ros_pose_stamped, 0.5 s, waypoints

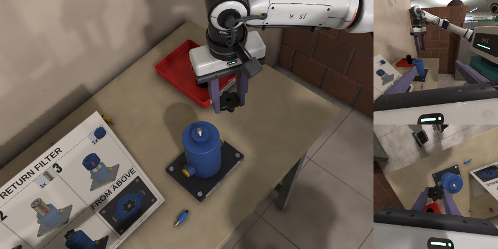R 541 -199 1078, 0 0 -100, 63 78 0, 44. L 445 181 1128, -7 -98 -20, -99 5 11, 128. Camera 305 171 1695, 38 -38 -84, -81 -57 -12
right_pose: {position: {x: 0.5411, y: -0.1987, z: 1.0783}, orientation: {x: -0.334, y: -0.942, z: 0.001, w: 0.001}}
right_gripper: {position: 0.0437}
left_pose: {position: {x: 0.4450, y: 0.1815, z: 1.1279}, orientation: {x: 0.558, y: -0.537, z: 0.403, w: 0.488}}
left_gripper: {position: 0.1280}

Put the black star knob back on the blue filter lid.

right_pose: {position: {x: 0.5757, y: -0.1340, z: 1.0665}, orientation: {x: -0.186, y: -0.982, z: 0.000, w: -0.001}}
right_gripper: {position: 0.0341}
left_pose: {position: {x: 0.4448, y: 0.1816, z: 1.1281}, orientation: {x: 0.558, y: -0.537, z: 0.403, w: 0.488}}
